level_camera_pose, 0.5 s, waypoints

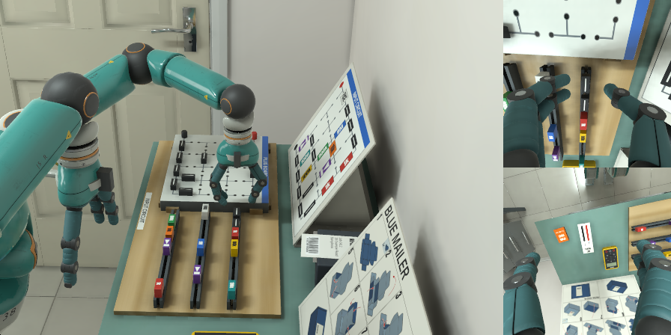R -229 626 808, 0 100 0, 16 0 99, 126, tips 0 -75 146, 12 74 147, -12 74 147. L -18 851 1275, 0 100 0, 100 0 -2, 46, tips 0 32 146, 12 -31 146, -12 -31 147. Base. Camera 931, 1 52 85, 100 -2 0
R443657452500600500516500599126t500500500i500500500m500500500 L496713569500600500600500498046t500500500i500500500m500500500 B500500500

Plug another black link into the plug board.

L495714567501600499600499498045t500499500
